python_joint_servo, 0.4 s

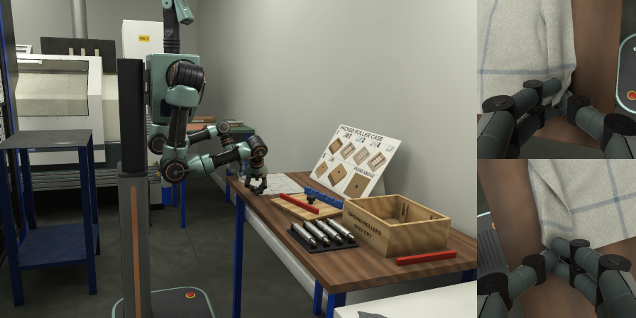R joints -13 -6 121 19 -96 18, 382 -124 21, 19 41 -89, 95 -29 7, 0, tips 0 -7 145, 12 3 147, -12 1 146. L joints -16 -5 123 20 -91 1, 384 126 21, 26 -41 -87, -96 -6 -26, 0, tips 0 7 146, 12 -3 148, -12 -1 147. Torso joints 782. Base. Camera -140 -1494 525, 30 92 -24, 95 -30 3
right.servo_j([-0.232, -0.103, 2.115, 0.326, -1.681, 0.314])
right.gripper.move(0.000)
right.move_thumb(0.000, -0.007, 0.145)
right.move_index(0.012, 0.003, 0.147)
right.move_middle(-0.012, 0.001, 0.146)
left.servo_j([-0.285, -0.087, 2.144, 0.349, -1.584, 0.019])
left.gripper.move(0.000)
left.move_thumb(0.000, 0.007, 0.146)
left.move_index(0.012, -0.003, 0.148)
left.move_middle(-0.012, -0.001, 0.147)
torso.move(0.782)
base.move(0.000, 0.000, 0.000)

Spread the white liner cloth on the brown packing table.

right.servo_j([-0.291, -0.067, 2.161, 0.385, -1.680, 0.330])
right.move_thumb(0.000, 0.004, 0.140)
right.move_index(0.012, -0.007, 0.142)
right.move_middle(-0.012, -0.005, 0.143)
left.servo_j([-0.618, -0.058, 2.219, 0.543, -0.957, -0.217])
left.move_thumb(0.000, -0.008, 0.138)
left.move_index(0.012, 0.008, 0.142)
left.move_middle(-0.012, 0.009, 0.142)
